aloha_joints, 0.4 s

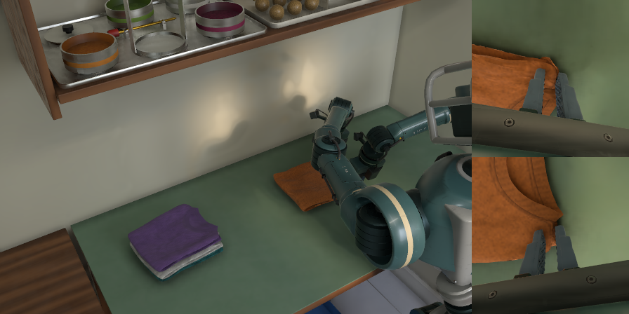R joints 93 19 -106 102 -106 65 -100, 461 1 19, 27 14 -95, 15 -98 -11, 15. L joints 86 -7 -97 34 -99 84 50, 617 23 19, 13 16 -98, 14 -98 -14, 16. Torso joints 309. Base. Camera -595 775 1075, 76 -28 -59, -37 -93 -4
[1.495, -0.126, -1.696, 0.590, -1.720, 1.457, 0.878, 0.14, 1.628, 0.335, -1.850, 1.784, -1.846, 1.137, -1.743, 0.13, 0.309, 0.000, 0.000, 0.000]

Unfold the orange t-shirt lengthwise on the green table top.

[1.489, -0.157, -1.693, 0.541, -1.717, 1.450, 0.860, 0.08, 1.627, 0.344, -1.855, 1.783, -1.846, 1.137, -1.753, 0.08, 0.309, 0.000, 0.000, 0.000]
